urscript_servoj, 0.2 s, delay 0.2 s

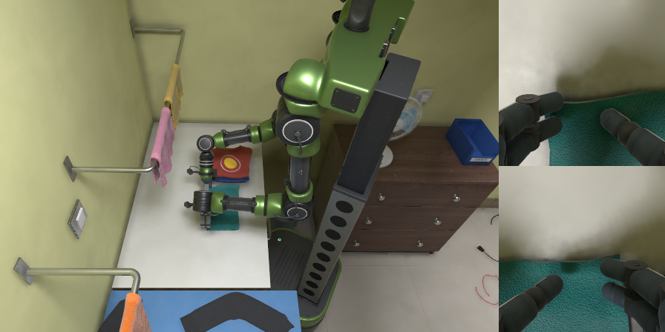R joints -33 22 57 41 -79 85, 469 121 819, 0 0 -100, 50 -87 0, 32, tips 0 -25 146, 12 24 146, -12 24 147. L joints 21 -14 100 40 -82 93, 383 263 817, 0 1 -100, 48 -88 0, 31, tips 0 24 145, 12 -24 146, -12 -24 146. Torso joints 736. Base. Camera -116 949 2075, 28 -62 -73, -88 -46 5
servoj([-0.5836, 0.3857, 0.9950, 0.7134, -1.3809, 1.4910]) # right
rq_move(191) # right
set_thumb([0.000, -0.025, 0.146]) # right
set_index([0.012, 0.024, 0.146]) # right
set_middle([-0.012, 0.024, 0.147]) # right
servoj([0.3646, -0.2417, 1.7378, 0.6954, -1.4242, 1.6193]) # left
rq_move(192) # left
set_thumb([0.000, 0.024, 0.145]) # left
set_index([0.012, -0.024, 0.146]) # left
set_middle([-0.012, -0.024, 0.146]) # left
set_torso([0.736])
set_base([0.000, 0.000, 0.0000])

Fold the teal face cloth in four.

servoj([-0.5851, 0.3916, 0.9760, 0.7151, -1.3634, 1.4944]) # right
set_thumb([0.000, -0.025, 0.145]) # right
servoj([0.3700, -0.2404, 1.7279, 0.7049, -1.4196, 1.6169]) # left
rq_move(191) # left
set_thumb([0.000, 0.025, 0.145]) # left
set_index([0.012, -0.024, 0.147]) # left
set_middle([-0.012, -0.024, 0.147]) # left
set_base([0.000, 0.000, 0.0001])
